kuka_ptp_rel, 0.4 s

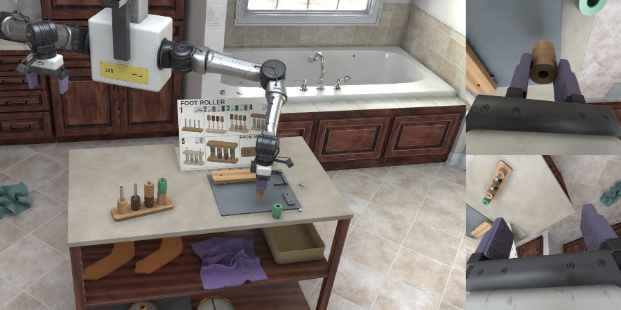R joints 115 12 -92 64 110 -103 53, 590 -49 509, 0 0 -100, 0 -100 0, 94. L joints 70 92 -97 91 90 -63 -81, 344 648 115, 0 0 -100, 98 18 0, 34. Torso joints 384. Base. Camera 1970 786 1281, -83 -13 -54, -21 97 9

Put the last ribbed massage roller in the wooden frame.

L: PTP_REL {A1 1.42, A2 -3.04, A3 5.29, A4 11.49, A5 -4.64, A6 -7.23, A7 15.34}
L: GRIP(23.6)
